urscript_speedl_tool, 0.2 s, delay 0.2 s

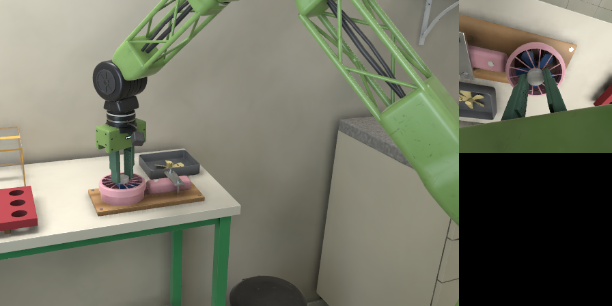R -224 496 1095, 0 100 0, -62 0 -79, 28. Camera 1369, 2 35 94, 100 -5 0

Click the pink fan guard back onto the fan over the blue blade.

speedl(in_tool([0.002, 0.001, 0.032, 0.00, 0.00, 0.00]), a=5)
rq_move(255)
